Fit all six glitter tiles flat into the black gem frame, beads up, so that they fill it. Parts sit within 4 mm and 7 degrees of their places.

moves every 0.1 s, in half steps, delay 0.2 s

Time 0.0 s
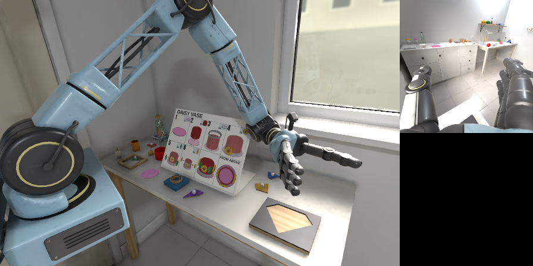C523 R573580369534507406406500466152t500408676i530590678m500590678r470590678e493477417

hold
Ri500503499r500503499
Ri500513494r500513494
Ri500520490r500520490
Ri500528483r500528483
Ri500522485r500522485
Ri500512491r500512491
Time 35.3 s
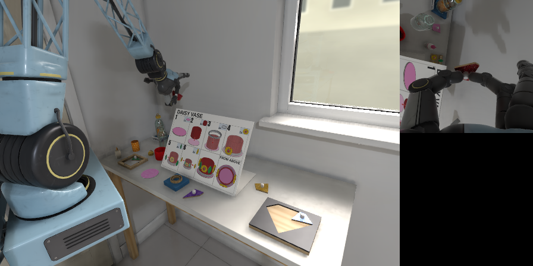C523 R469559516523564573530424558009t500482658i530613666m500514660r470613666e427432390

R599492426498528513500
R587498426497528511500
R590504422495528512500
R583508419494528510500
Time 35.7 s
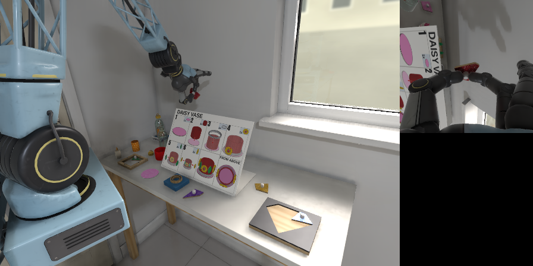C523 R490556502531567568547427550009t500482658i530613666m500514660r470613666e431430381

R583514414492528511500
R578518408491528512500
R580526396489530513500
R576534388487532514500
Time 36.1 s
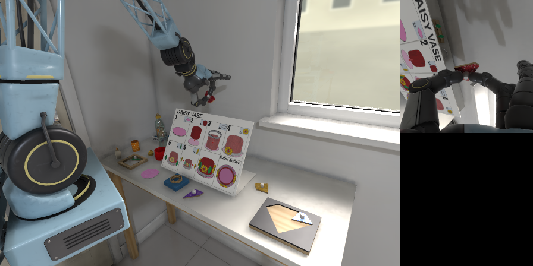C523 R507558486538572559561433542009t500482658i530613666m500514660r470613666e434429375

R568542386485532515500
R562550383485532515500e528504494
R556558381484530517500e536508499
R555566379481532519500e543512509
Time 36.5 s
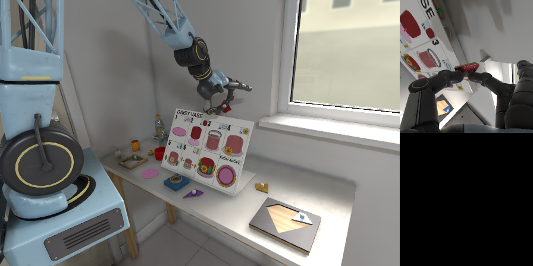C523 R523564465542580544575443532009t500482658i530613666m500514660r470613666e438429373

R552572386479530520500e550516521
R550576394476530520500
R547584397476528522500
R548588404474528523500
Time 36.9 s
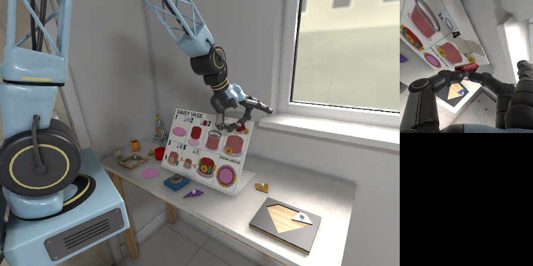C523 R534577441538589526587456521009t500482658i530613666m500514660r470613666e446431373

R551594409472528524500
R550596416471528522500
R548600424471528522500
R545598432470526521500
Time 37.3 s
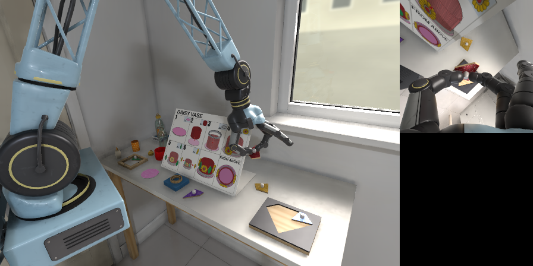C523 R544595420526596504596474508009t500482658i530613666m500514660r470613666e463439381

R541598441472522520500
R537596451475518516500e589588552
R527586462481512510500e572578541
R517572477488508504500e552562533
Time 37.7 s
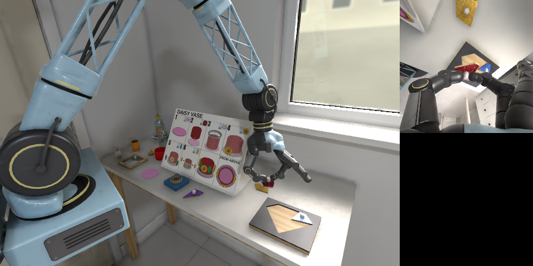C523 R553615406509598482599489494009t500482658i530613666m500514660r470613666e483454394

R507550492494504501500e530540527
R502532499e516524517
R500516500e505510509
Re499502503
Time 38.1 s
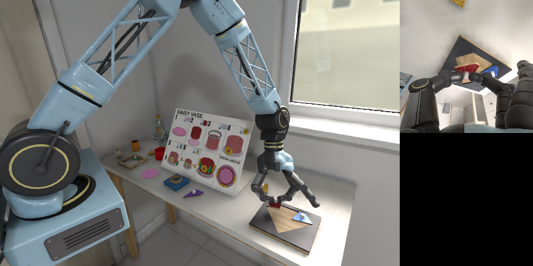C523 R557630400502596472599494488009t500482658i530613666m500514660r470613666e495467400

hold
hold
hold
R501504502502498499500
R502510504
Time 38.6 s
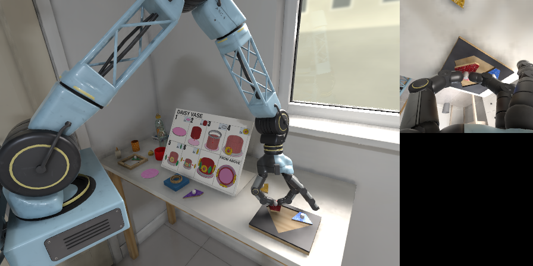C523 R557632400502596472599494488009t500482658i530613666m500514660r470613666e495468401

R501518502501498502500
R499524503
R500520500
R501510502
